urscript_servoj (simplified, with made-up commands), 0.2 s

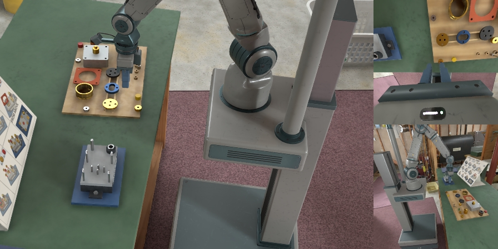R joints -29 20 -29 129 17 35 -17, 435 26 144, 0 1 -100, 9 -100 -1, 20. Torso joints 511. Base. Camera 194 1416 1286, 2 -73 -68, -99 -10 8
servoj([-0.5090, 0.3404, -0.5046, 2.2470, 0.2998, 0.6150, -0.3052])
rq_move(209)
set_torso([0.511])
set_base([0.000, 0.000, 0.0000])

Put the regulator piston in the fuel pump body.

servoj([-0.3571, 0.3605, -0.5013, 2.2548, 0.3171, 0.5918, -0.4692])
rq_move(208)
set_base([0.000, 0.000, -0.0005])
